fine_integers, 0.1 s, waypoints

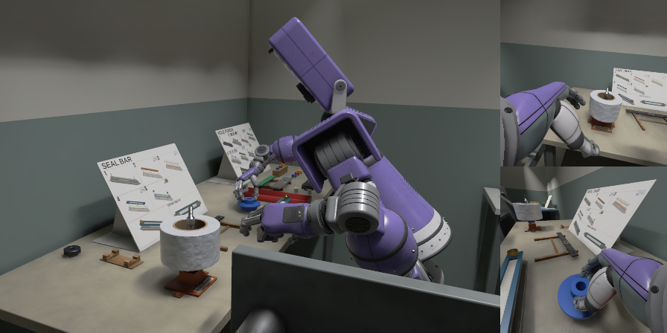R 424 -331 49, -27 44 -86, 78 62 8, 37, tips 15 22 124, 24 74 125, 7 73 124, -10 42 59. L 200 402 214, 37 -59 -72, -93 -28 -24, 81, tips 15 1 124, 24 -95 126, 6 -95 125, -10 -40 66. Base. Camera 58 1175 533, 23 -95 -22, -97 -24 2
42379,-33134,4936,-11388,-24044,-4116,3713,1533,2157,12398,2357,7417,12515,669,7324,12418,-1020,4172,5878,19950,40236,21363,20936,-17122,10397,8065,1492,96,12441,2359,-9467,12557,622,-9470,12530,-989,-3990,6572,0,0,0

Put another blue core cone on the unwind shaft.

43276,-31718,9525,-11408,-24191,-4220,2254,1627,3451,12099,2257,6717,12415,652,6829,12327,-1021,4257,5610,19927,40255,21370,20936,-17128,10402,8068,1481,90,12441,2355,-9452,12559,596,-9622,12524,-990,-3982,6573,22,23,-3
